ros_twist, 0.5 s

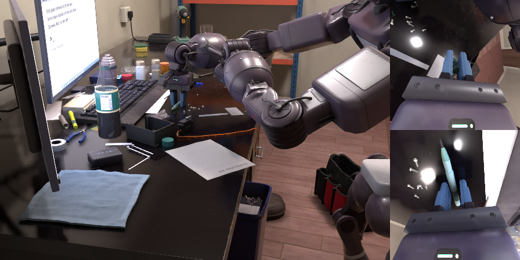R 852 -191 762, 0 0 -100, 96 -28 0, 22. L 689 -136 865, 13 -75 -65, -69 -54 49, 12. Camera 742 1308 1247, 3 -93 -37, -100 -3 0

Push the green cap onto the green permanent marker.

right_twist: {linear: {x: 0.000, y: 0.000, z: 0.000}, angular: {x: 0.00, y: 0.00, z: 0.00}}
right_gripper: {position: 0.022}
left_twist: {linear: {x: 0.000, y: 0.000, z: 0.000}, angular: {x: 0.00, y: 0.00, z: 0.00}}
left_gripper: {position: 0.000}
